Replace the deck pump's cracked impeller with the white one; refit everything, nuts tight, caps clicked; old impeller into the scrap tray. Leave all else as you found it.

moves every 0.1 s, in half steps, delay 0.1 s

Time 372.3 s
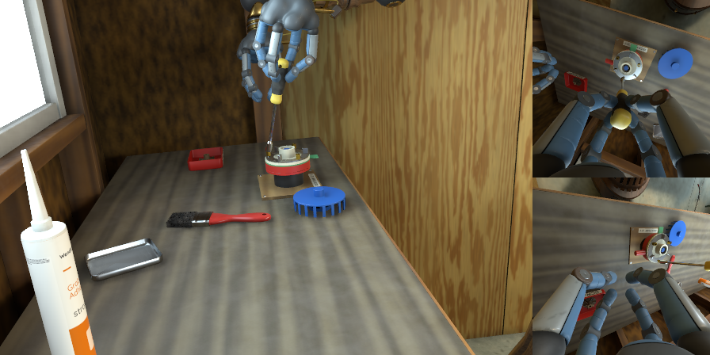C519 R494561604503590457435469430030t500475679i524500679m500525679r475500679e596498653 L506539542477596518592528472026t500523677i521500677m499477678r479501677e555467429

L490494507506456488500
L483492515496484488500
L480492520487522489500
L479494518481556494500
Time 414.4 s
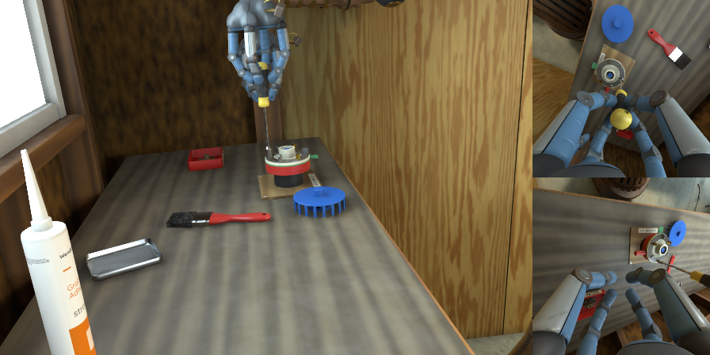C519 R494561604503590457435469430030t500475679i524500679m500525679r475500679e596498653 L495541550501600500475500403024t500522677i523500678m500478677r477500678e557466464

hold
Li479501488
hold
L505494496
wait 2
L503492498500494500500
L503490498500488500500t500483490i473501483m500524485r527500483
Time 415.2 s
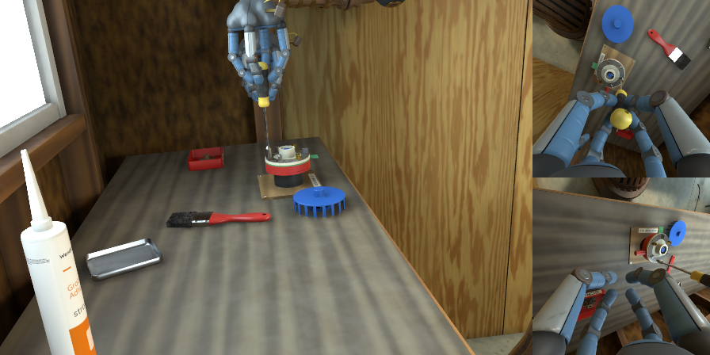C519 R494561604503590457435469430030t500475679i524500679m500525679r475500679e596498653 L495541550501600500475500403024t500522677i523500678m500478677r477500678e557466464

L506488498500490500500t500482489i471500482m500526484r528500482
L506486498
L503478498m499526484
L505472496501496502500
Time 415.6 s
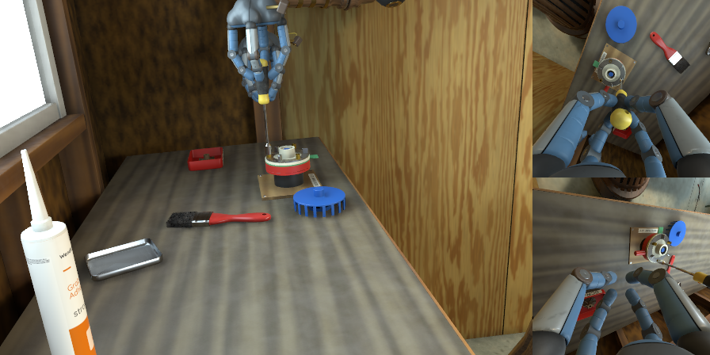C519 R494561604503590457435469430030t500475679i524500679m500525679r475500679e596498653 L495538550501600500481500402023t500521677i523500678m500479677r477500677e557465464

L508470494501476502500
Re492500496 L514474492504452502500e496486488
L524482492508438504500e494494468
L533488488511430505500e492502449
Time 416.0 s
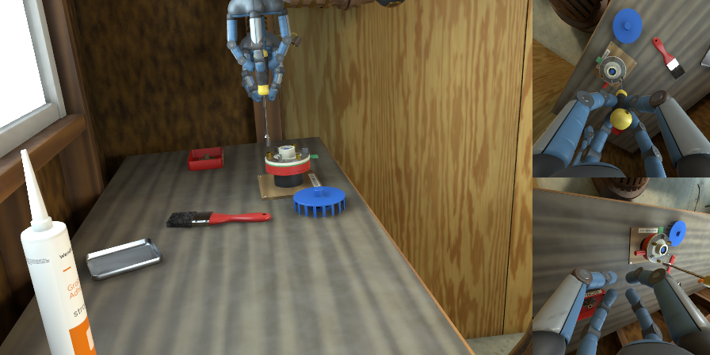C519 R494561604503590457435469430030t500475679i524500679m500525679r475500679e596498653 L496533549499600502506502400023t500521677i523500678m500479677r477500677e555462458

L539490489514428505500e492504449
L543494491516430501500e495512449
L546498496518430501500e498514447
L551504495518430501500
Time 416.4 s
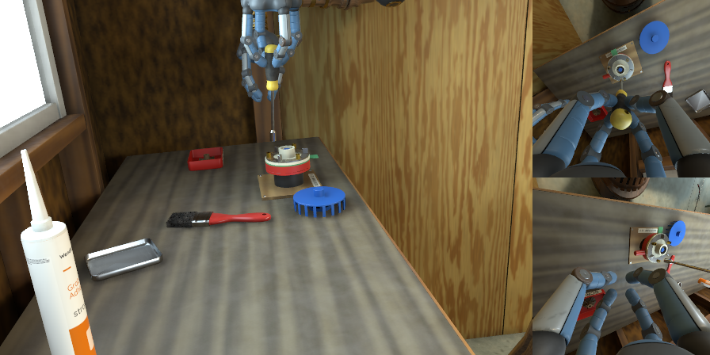C519 R494561603503590457435469430030t500475679i524500679m500525679r475500679e596497653 L504532548492599510556513418023t500521677i523500678m500479677r477500677e554463443

L551504495520430497500e503556456
L551506495521428495500e508596467
L546504496522426493500
L542504499521424492500
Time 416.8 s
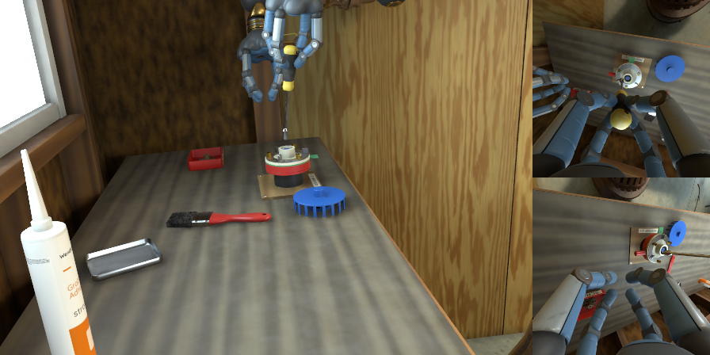C519 R495561604503590457435469430030t500475679i524500679m500525679r475500679e596498653 L513533548486597518587521455023t500521677i523500678m500479677r477500677e555474435

L540510500521422487500
L531514502519424486500e509542496
L516514501515434487500e508536504
L506512498509454489500e504522509
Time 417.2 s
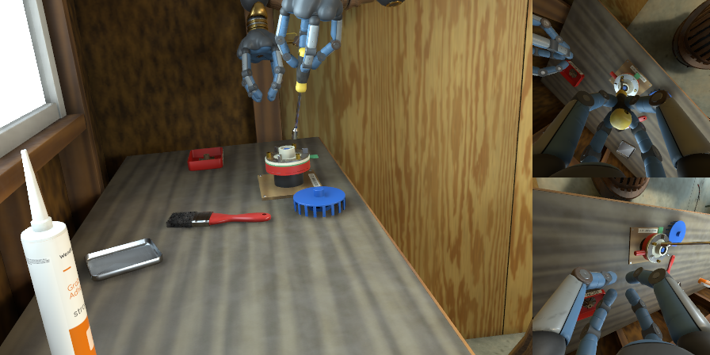C519 R494561604503590457435469430030t500475679i524500679m500525679r475500679e596498653 L521536548481595523597514521023t500521677i523500678m500479677r477500677e557487431

L503508498505478494500
hold
hold
hold
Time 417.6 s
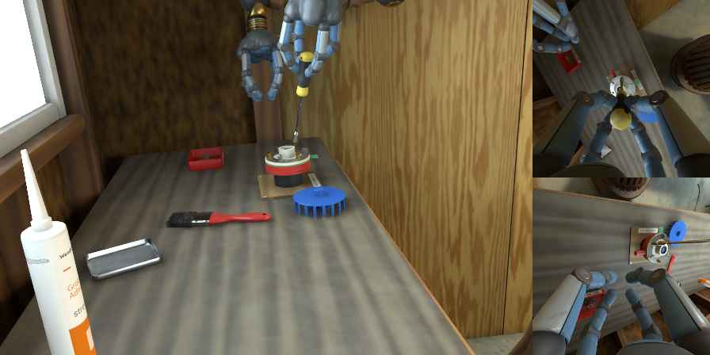C519 R494561603503590457435469430030t500475679i524500679m500525679r475500679e596498653 L521537548481595524593509536023t500521677i523500678m500479677r477500677e558489431

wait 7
L503498498
hold
hold
L503502498496526508500
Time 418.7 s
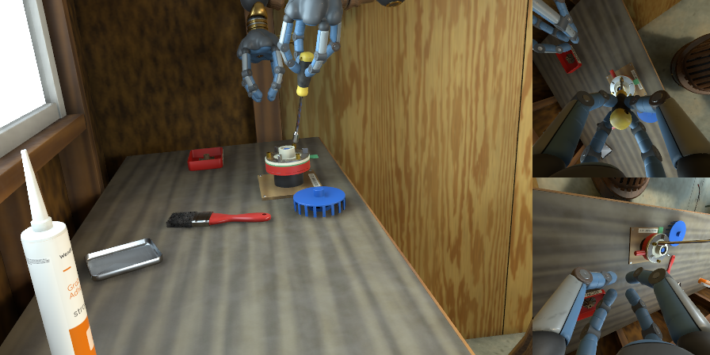C519 R494561604503590457435469430030t500475679i524500679m500525679r475500679e596498653 L521538548481595524593509535023t500521677i523500678m500479677r477500677e558489431

L502506496492552513500
L500508497491556514500e498488494
L500506497492546513500e497488500
L503504498498526507500
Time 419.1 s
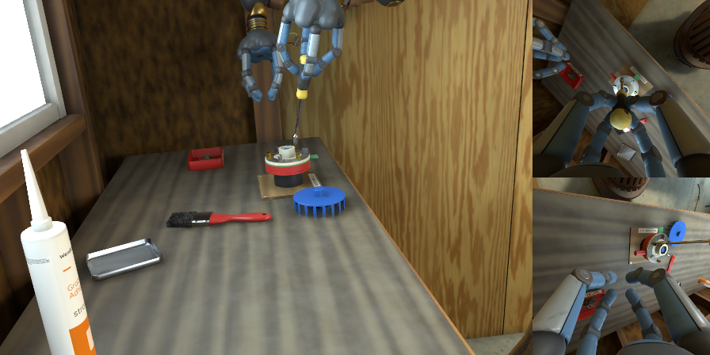C519 R494561603503590457435469430030t500475679i524500679m500525679r475500679e596498653 L521540548481595525598520498023t500521677i523500678m500479677r477500677e557487429

L503502498
L500500503500502500500i470501481m498526484r528501483
L498498507498504501500
L496498508495522506500
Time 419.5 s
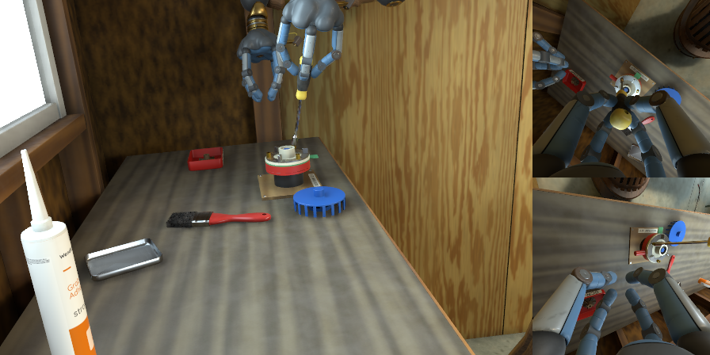C519 R494561603503590457435469430030t500475679i524500679m500525679r475500679e596498653 L520540549481595525598521493023t500521677i523500678m500479677r477500677e557487429

L496498508494534509500e495484514
L498498504500506503500e497492510
L501500502507466492500e501510509
L501500502511442485500
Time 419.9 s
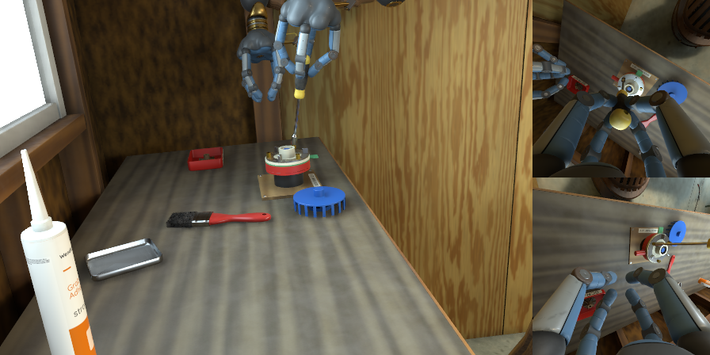C519 R494561604503590457435469430030t500475679i524500679m500525679r475500679e596498653 L519539550481595525597522490023t500521677i523500678m500479677r477500677e557485431

L499500506510438483500
L492498513501456484500
L487492519492484489500e494478556
L484494526484526495500e492462568
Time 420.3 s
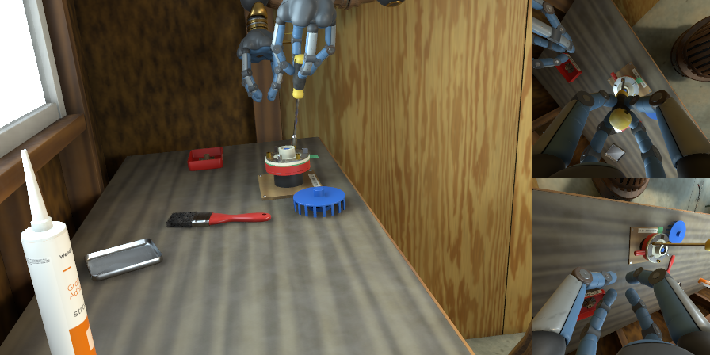C519 R494561603503590458435469430030t500475679i524500679m500525679r475500679e596498653 L517539553486597519597510521023t500521677i523500678m500479677r478500677e556485439

L483494527477562499500e494452576
L482496526478578501500e498458578
L484492522482574499500e504468576
L489494518486532495500e507476574
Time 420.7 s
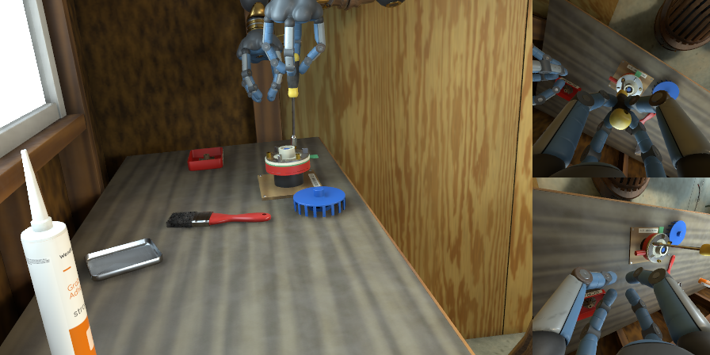C519 R494561604503590457435469430030t500475679i524500679m500525679r475500679e596498653 L513538558495600508595508469023t500521677i523500678m500479677r477500677e556476455

L492496516490484493500e510484572
L493496510492448493500e510490562
L496498508495434496500e509494550
L500498503499468498500
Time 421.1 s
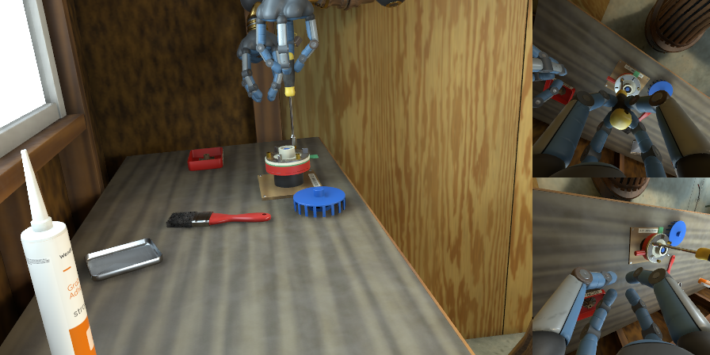C519 R494561604503590457435469430030t500475679i524500679m500525679r475500679e596498653 L511538561500600501600500497023t500521677i523500678m500479677r477500677e558474466

L505500496500510500500
L505500494500518500500
hold
L503496498501502502500
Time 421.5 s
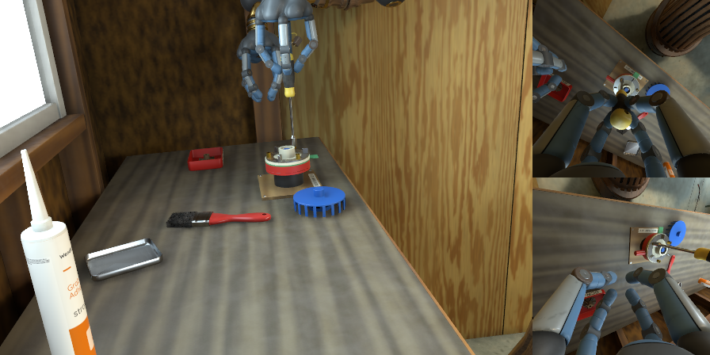C519 R494561603503590457435469430030t500475679i524500679m500525679r475500679e596498653 L511539561500600500600500492023t500521677i523500678m500479677r477500677e558474466

hold
hold
hold
L503500498
L503504498500506500500
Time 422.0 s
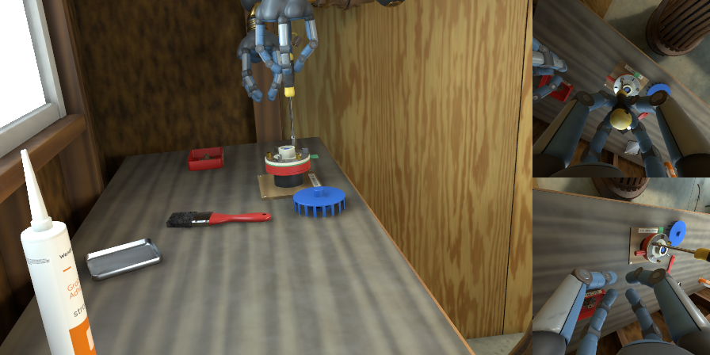C519 R494561604503590457435469430030t500475679i524500679m500525679r475500679e596498653 L511539561500600501600501491023t500521677i523500678m500479677r477500677e558474466

L503502498500540500500
L503498498500574500500
L503496498500588500500e502490513
L506496498500592500500
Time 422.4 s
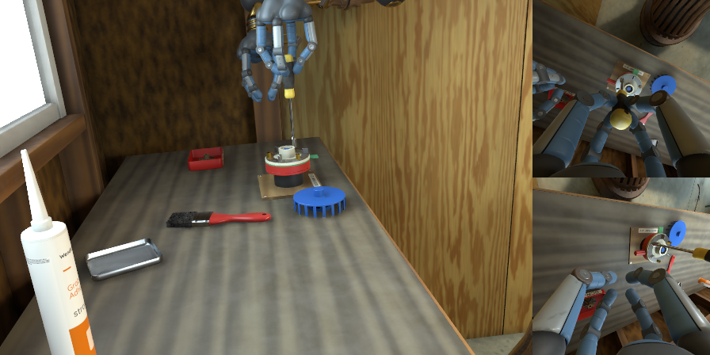C519 R494561604503590457435469430030t500475679i524500679m500525679r475500679e596498653 L511539561500600501589500455023t500521677i523500678m500479677r477500677e558473466

L505498496500592500500e502490513
L503498498500592500500
L503496498500592500500
L505496496501592502500e501496512
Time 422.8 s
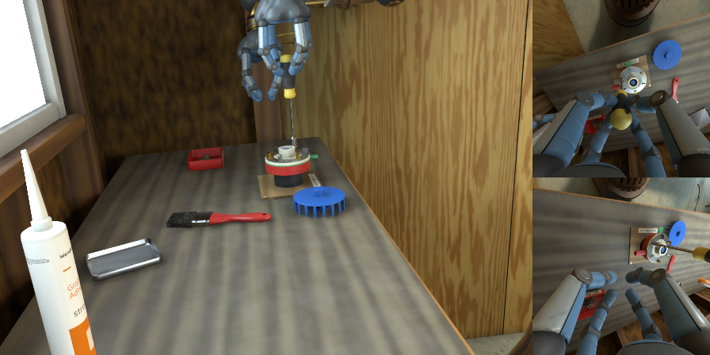C519 R494561604503590457435469430030t500475679i524500679m500525679r475500679e596498653 L511539561501600501539500408023t500521677i523500678m500479677r477500677e558472467

L503498498501590502500
L503496498498590501500e505492514
L503496498498592501500
L503496498501592502500e501492512
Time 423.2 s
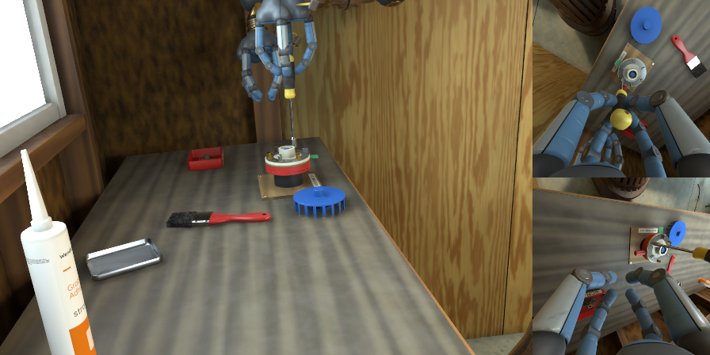C519 R494561603503590457435469430030t500475679i524500679m500525679r475500679e596498653 L511539561501600500470500404023t500521677i523500678m500479677r477500678e558471467

L503498498500592500500
L503498498500592500500
L503496498501592502500e503498510
L505498496501590502500
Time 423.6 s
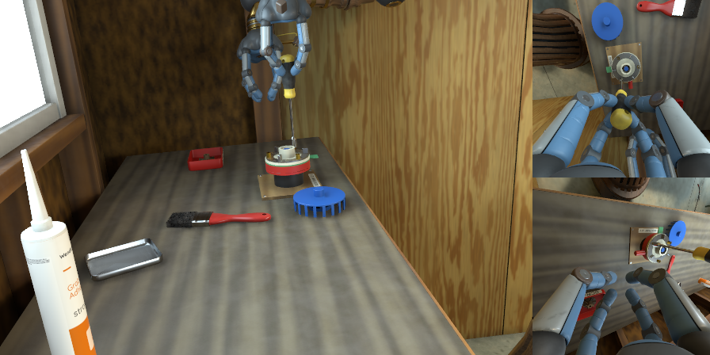C519 R494561604503590457435469430030t500475679i524500679m500525679r475500679e596498653 L511539561501600500415501447023t500521677i523500678m500479677r477500678e558470467

L505498496501590502500e501496512
L503496498501592502500
L502496499501594502500e502496513
L503496498498594501500
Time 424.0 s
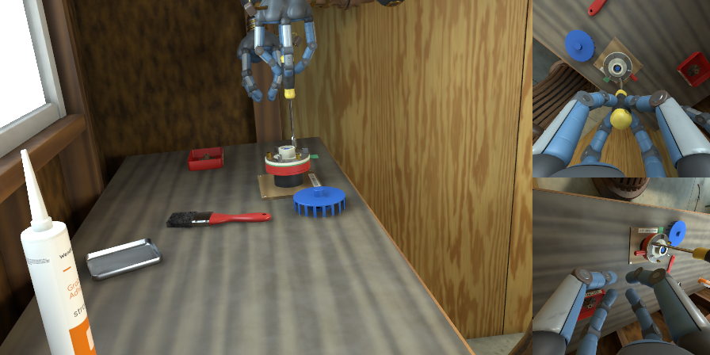C519 R494561603503590457435469430030t500475679i524500679m500525679r475500679e596497653 L511539561500600500400500505023t500521677i523500678m500479677r477500678e557469466

L503498498500596500500t500490495i482500491m499515492r516501492e504494512
L503498498500598500500t500499499i498500499m500502499r502500499
L503496498501584502500t500501500i501500500m500499500r499500500
L504498499501546502500t500501500i501500500m500499500r499500500
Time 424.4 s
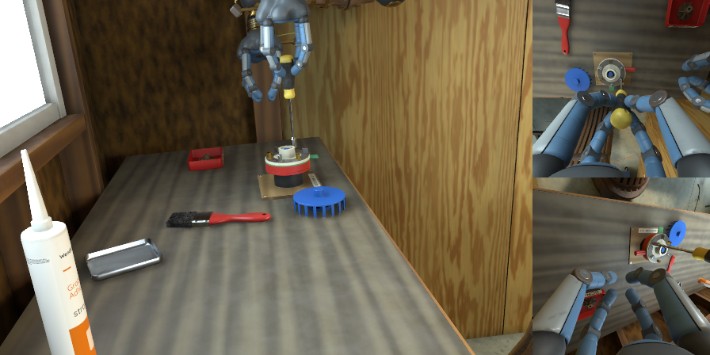C519 R494561604503590457435469430030t500475679i524500679m500525679r475500679e596498653 L511539561500600499435501576025t500523678i524500678m500478677r476500678e558468467

L503498498500514500500t500501499i501500499m500498499r499500499
L505498496t500502499i502500499r498500499
Lt500503499i503500499m500497499r497500499
Lt500502500m500497500
